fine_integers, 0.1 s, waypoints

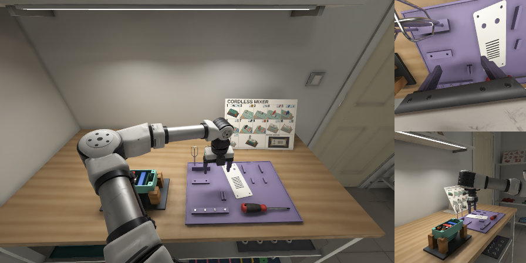R 651 -208 104, 0 1 -100, -13 -99 0, 92. Base. Camera 254 -21 637, 78 -19 -60, -24 -97 0
65126,-20823,10357,-31302,1992,17,9212,0,0,0

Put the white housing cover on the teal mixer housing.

64371,-30374,5676,-31393,572,-47,9212,-37,23,2
